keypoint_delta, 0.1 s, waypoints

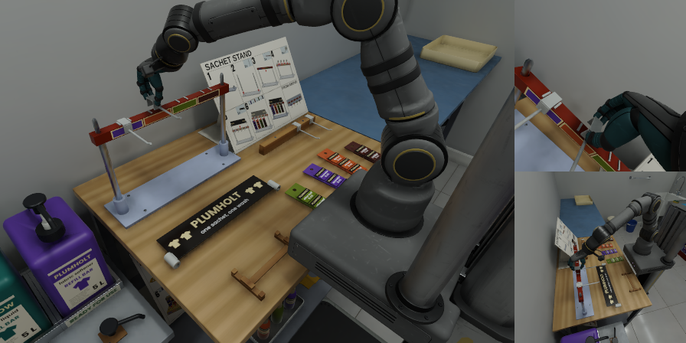R -229 346 689, -8 99 7, -74 -11 67, 23, tips 13 21 104, 18 57 105, 3 58 105. Base. Camera 628, 3 63 78, 100 -4 0

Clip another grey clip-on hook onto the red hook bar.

R501507501486498505508502486t502523492i499486496m501492497 B500500500
